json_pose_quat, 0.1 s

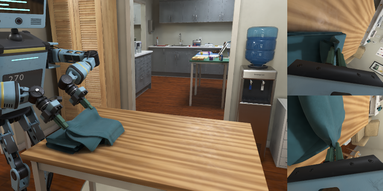R 620 -159 117, 71 13 -69, 68 12 72, 5. L 566 75 127, 71 14 -69, 68 11 72, 8. Base. Camera 1441 -831 551, -48 83 -28, 87 49 -1
{"right": {"position": [0.620, -0.159, 0.117], "rotation": [0.251, 0.591, 0.705, 0.301], "gripper": 0.005}, "left": {"position": [0.566, 0.075, 0.127], "rotation": [0.245, 0.590, 0.705, 0.307], "gripper": 0.008}, "base": [0.000, 0.000, 0.000]}

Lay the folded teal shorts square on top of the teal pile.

{"right": {"position": [0.610, -0.161, 0.108], "rotation": [0.254, 0.587, 0.707, 0.302], "gripper": 0.000}, "left": {"position": [0.556, 0.072, 0.119], "rotation": [0.249, 0.589, 0.704, 0.310]}}
